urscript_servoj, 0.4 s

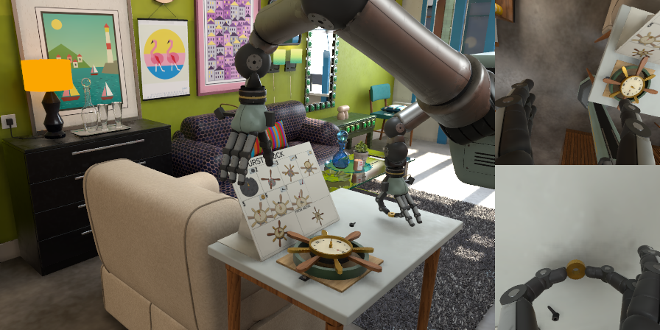R joints 88 59 -123 112 -59 -10 -25, 397 -327 27, -6 2 -100, -96 27 6, 24, tips 0 -24 129, 23 92 137, 0 18 131, -23 96 135. L joints 147 51 -142 110 -77 29 -128, 478 364 351, 0 0 -100, 9 -100 0, 126, tips 0 76 145, 23 -74 147, 0 -74 147, -23 -74 147. Torso joints 799. Base. Camera -109 1091 640, 61 -74 -29, -77 -64 1
servoj([1.5369, 1.0369, -2.1466, 1.9518, -1.0299, -0.1795, -0.4338]) # right
rq_move(207) # right
set_thumb([0.000, -0.024, 0.129]) # right
set_index([0.023, 0.092, 0.137]) # right
set_middle([0.000, 0.018, 0.131]) # right
set_ring([-0.023, 0.096, 0.135]) # right
servoj([2.5673, 0.8947, -2.4797, 1.9215, -1.3372, 0.5025, -2.2347]) # left
rq_move(0) # left
set_thumb([0.000, 0.076, 0.145]) # left
set_index([0.023, -0.074, 0.147]) # left
set_middle([0.000, -0.074, 0.147]) # left
set_ring([-0.023, -0.074, 0.147]) # left
set_torso([0.799])
set_base([0.000, 0.000, 0.0000])

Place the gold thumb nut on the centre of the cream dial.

servoj([1.6524, 0.8959, -2.1482, 2.0747, -1.1252, -0.1589, -0.7252]) # right
rq_move(221) # right
set_thumb([0.000, -0.021, 0.128]) # right
set_index([0.023, 0.090, 0.139]) # right
set_middle([0.000, 0.013, 0.129]) # right
servoj([2.5656, 0.8946, -2.4799, 1.9214, -1.3358, 0.5013, -2.2341]) # left
set_base([0.000, 0.000, -0.0001])
